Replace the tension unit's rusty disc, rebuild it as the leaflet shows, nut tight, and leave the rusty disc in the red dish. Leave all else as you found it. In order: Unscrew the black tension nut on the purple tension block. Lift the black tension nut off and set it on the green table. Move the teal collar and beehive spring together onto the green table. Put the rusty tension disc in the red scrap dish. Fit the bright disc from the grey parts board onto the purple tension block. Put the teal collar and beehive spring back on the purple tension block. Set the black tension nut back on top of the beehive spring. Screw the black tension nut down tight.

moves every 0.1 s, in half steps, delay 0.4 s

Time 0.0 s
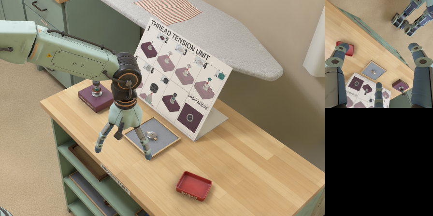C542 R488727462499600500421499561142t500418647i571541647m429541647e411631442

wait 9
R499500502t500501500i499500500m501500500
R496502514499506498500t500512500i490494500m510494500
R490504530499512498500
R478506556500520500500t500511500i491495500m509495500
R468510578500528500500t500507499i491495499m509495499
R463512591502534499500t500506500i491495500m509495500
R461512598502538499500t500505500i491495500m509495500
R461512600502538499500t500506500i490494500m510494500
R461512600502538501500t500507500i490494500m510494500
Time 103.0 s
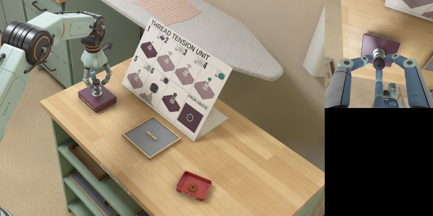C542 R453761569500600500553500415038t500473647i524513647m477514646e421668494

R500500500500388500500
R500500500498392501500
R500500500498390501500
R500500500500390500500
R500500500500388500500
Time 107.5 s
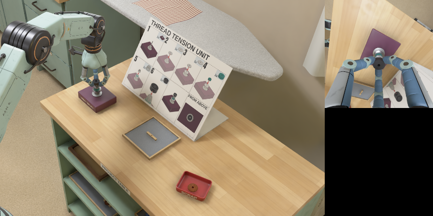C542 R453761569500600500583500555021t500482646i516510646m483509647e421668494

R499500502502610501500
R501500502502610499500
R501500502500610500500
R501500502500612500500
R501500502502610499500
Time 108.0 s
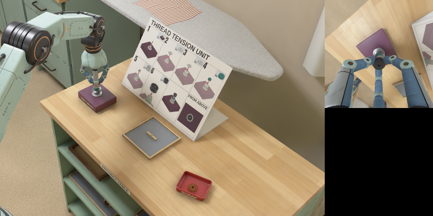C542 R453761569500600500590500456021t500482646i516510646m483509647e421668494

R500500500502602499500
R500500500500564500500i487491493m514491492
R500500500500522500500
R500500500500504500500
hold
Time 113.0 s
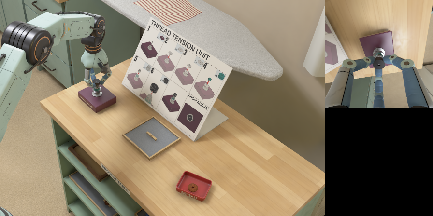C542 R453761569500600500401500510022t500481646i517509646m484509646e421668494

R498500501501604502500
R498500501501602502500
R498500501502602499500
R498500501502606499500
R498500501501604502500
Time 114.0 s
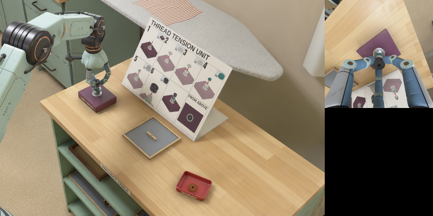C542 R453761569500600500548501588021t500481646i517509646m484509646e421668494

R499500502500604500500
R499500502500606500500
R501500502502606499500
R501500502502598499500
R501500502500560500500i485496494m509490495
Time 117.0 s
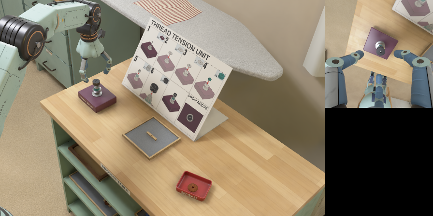C542 R450748567500600500561500421078t500452646i542523646m460524647e419661490

hold
R498498499
hold
R500500500
hold
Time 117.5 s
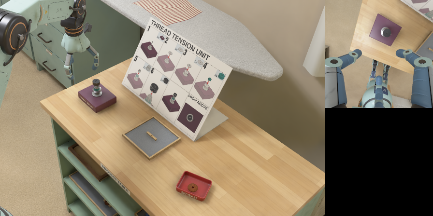C542 R440736557500600500561500421089t500447647i546526646m455527646e412648479

hold
hold
hold
hold
hold
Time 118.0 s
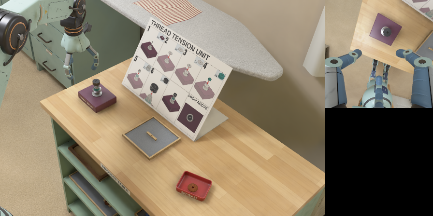C542 R440736557500600500561500421089t500447647i546526646m455527646e412648479

hold
hold
hold
hold
hold
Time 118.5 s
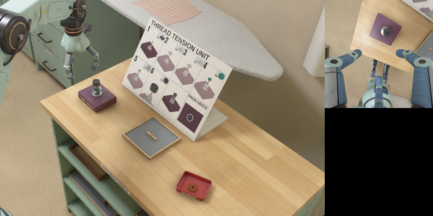C542 R440736557500600500561500421089t500447647i546526646m455527646e412648479

done
